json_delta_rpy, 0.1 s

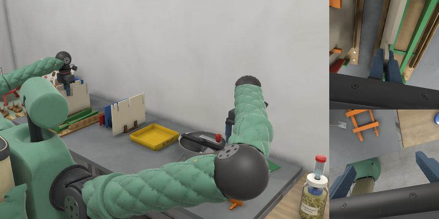R 579 -459 1118, 0 0 -100, 0 -100 0, 110. L 651 756 989, 1 0 -100, 4 -100 0, 6. Base. Camera -448 -1043 1736, 67 63 -39, 68 -73 -1

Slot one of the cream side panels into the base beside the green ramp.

{"left": {"position": {"x": 1.2, "y": 0.0, "z": -0.7}, "grip": 0.00}}
